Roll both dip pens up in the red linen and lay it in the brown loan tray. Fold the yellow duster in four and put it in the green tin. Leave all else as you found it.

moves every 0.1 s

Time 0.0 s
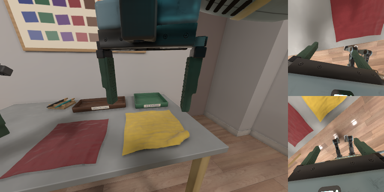C520 R500515287499600500597501478110e563497260 L400540303500600501597500477110e365501235 E513520

hold
R500498500 L500498500
R500493499e499494499 L500493499e498497501
R500487498e499487497 L500487499e496492501
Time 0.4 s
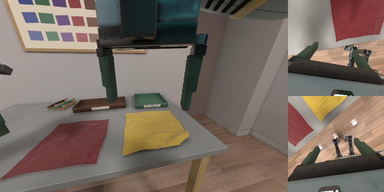C520 R501515288499600500597501478110e563497260 L401540303500600501597500477110e365502236 E513520

R499481498501500500500e499481496 L500482499501500500500e497485500
R500478499e497479495 L500478499e498480500
R500473500e496476494 L500473500e500477500
R500475500e496476494 L500474500e500476500
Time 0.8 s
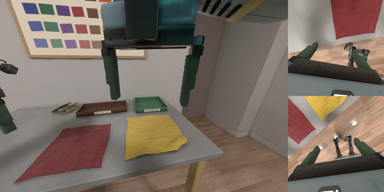C520 R501514291499600501597501478110e562498261 L401540306500600502597500477110e365504240 E513520

R500479500e498478495 L500479500e500477499
R500480500e498479496 L500480500e500478499
R500480501e498480496 L500480500e500479499
R500480501e497480496 L500480500e500479499
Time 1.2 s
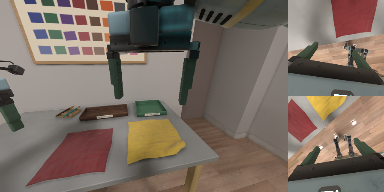C520 R502515294499600501597501478110e562499263 L402541309500600501597500477110e366505243 E513520

R500480500e497479495 L500479501e500479500
R500481500e498480496 L500480501e500480500
R500481500e498481496 L500481500e500480499
R500481501e498481496 L500481500e500480499
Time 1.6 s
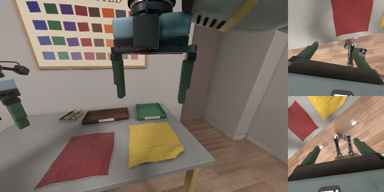C520 R503516297500600501597501478110e562500263 L403541312500600501597500477110e367505245 E513520

R500480500e498480496 L500481500e500480499
R500480500e498480496 L500480501e501480500
R500480500e498480496 L500480501e501480500
R500481501e498480497 L500481500e500481500
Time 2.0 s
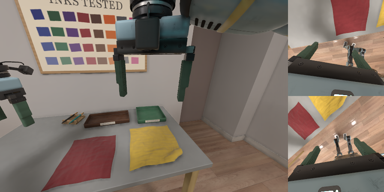C520 R503516299500600501597501478110e561500264 L403541315500600501597500477110e368505247 E513520

R501481501e498480497 L500481500e500481500
R501483501e499482497 L500483501e500482501
R500488501e501484499 L500487501e499484501
R500494501499500500500e501491500 L500494501499500500500e499492502
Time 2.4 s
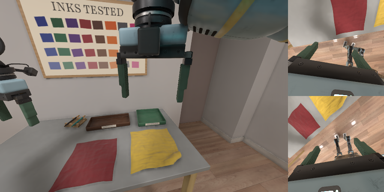C520 R504518302500600501597501478110e561500265 L404543317500600501597500477110e368506250 E513520

hold
L500501500
hold
hold
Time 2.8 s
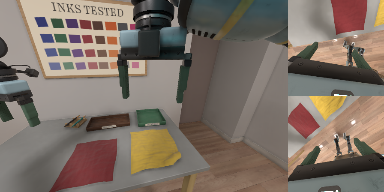C520 R504518302500600500597500478110e561500265 L404544317500600500597500477110e368505250 E513520

hold
R500497500 L500497500
R500491499501500500500e500491498 L500490500501500500500e499493499
R499482498e499482496 L500482499e498486499
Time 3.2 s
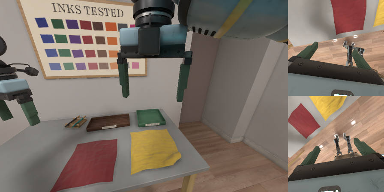C520 R504517302500600501597501478110e561501265 L404543317500600501597500477110e368506251 E513520

R500475498e497476495 L500475499e500479499
R500472499e494476494 L500472499e502476499
R500475500e496477495 L500475500e501477498
R500479500e497479496 L500479500e501478498
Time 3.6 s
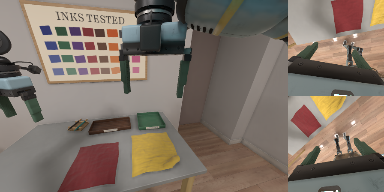C520 R504516304500600501597501478110e560499265 L405541320500600501597500477110e369505253 E513520

R500481501e498480497 L500481500e500478498
R500481501e498480497 L500481500e500477498
R500486501e501482498 L500486501e500478499
R500495502e502490500 L500495502e500487501
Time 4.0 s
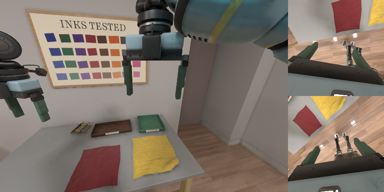C520 R505519309500600501597501478110e561502268 L406545324500600501597500477110e370507257 E513520

R501501502499500500500 L500500502499500500500e500496502
L500501501
R500498500
hold
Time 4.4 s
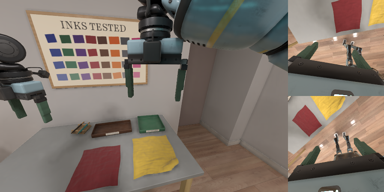C520 R506520309500600500597500478110e561502269 L406546325500600500597500477110e370506257 E513520

hold
B502502502
B508506508
B515512515
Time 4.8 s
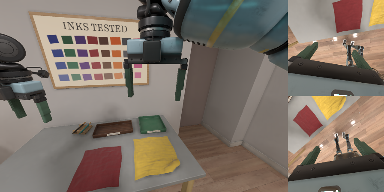C519 R506520309499600501597501478110e561502268 L406545325500600501597500477110e371507258 E513520

B522519522
B528525528
B532529534
B536532538
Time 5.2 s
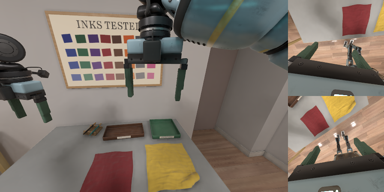C520 R506520309500600500597501478110e563502266 L406545325500600501597500477110e372506257 E513520

B539535541
L500500500 B541536543
B542537544
B542537543
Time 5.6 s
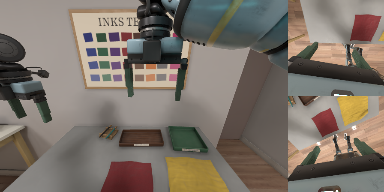C520 R506520309500600500597500478110e561502269 L406545325500600501597500477110e370506257 E513520

B540536542
B537533539
B533530535
B528525530
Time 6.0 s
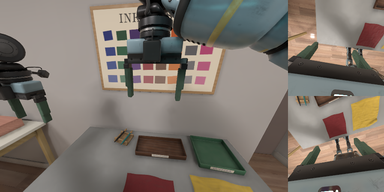C520 R506520309500600500597500478110e562502266 L406546325500600500597500477110e372506256 E513520

B523520524
B517514517
B510508510
hold
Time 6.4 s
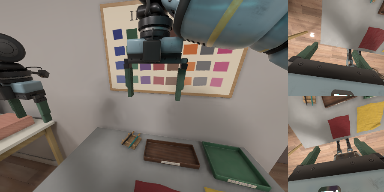C520 R506520309500600500597500478110e561502268 L406546325501600500597500477110e371506257 E513520

hold
hold
hold
hold
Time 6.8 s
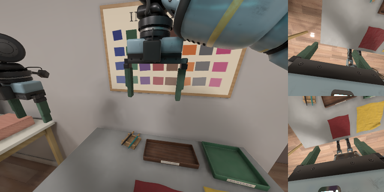C520 R506520309500600500597500478110e561502269 L406545325500600501597500477110e370506257 E513520

hold
hold
R500500499
hold
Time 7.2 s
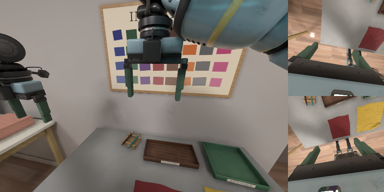C520 R506520309500600500597500478110e561502269 L406545325500600501597500477110e370506257 E513520

hold
E498504
E489524
E476555
E463584
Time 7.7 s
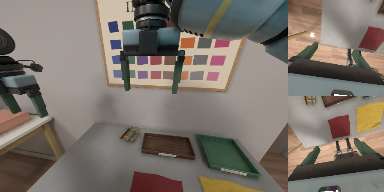C525 R503518310500600500598500481110e559500272 L402543321500600501598500481110e369504253 E510525

E458597
E462587
E474559
hold
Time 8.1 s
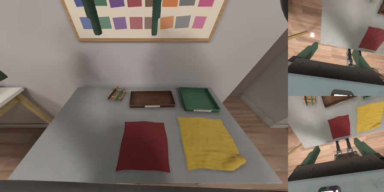C546 R490511313500600500600500497110e551492284 L389536309500600501600500497110e367497236 E501546

hold
hold
hold
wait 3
L499500500
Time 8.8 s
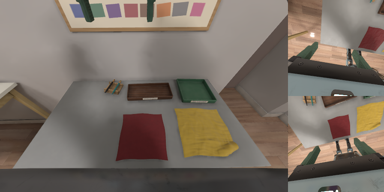C548 R488510313500600500600500499110e550491286 L387535307500600501600500499110e367496234 E500549

L496502501501499499500
L492504502502498498500
L487505502503497497500e494508493
L483507503505496497500e492511491
